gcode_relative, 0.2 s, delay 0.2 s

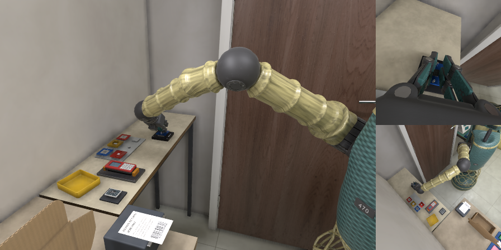R 662 -719 57, -41 -66 -63, -85 52 1, 16. Base. Camera 825 397 548, -23 -89 -39, -97 25 1

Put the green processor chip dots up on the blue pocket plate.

G91 G1 X0.0 Y0.3 Z-0.3 A0.0 B0.0 C0.0 S30.6
